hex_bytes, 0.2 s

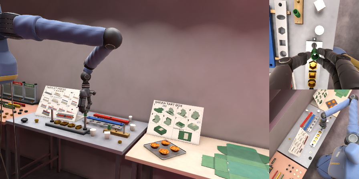R -345 441 1446, 3 100 -2, -37 -1 -93, 13, tips 0 -19 176, 15 17 178, -15 16 178. Base. Camera 1419, 1 17 99, 100 -7 0

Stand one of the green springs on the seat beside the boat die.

7FF80083D800800800FFF800800800800800800800800800800800800
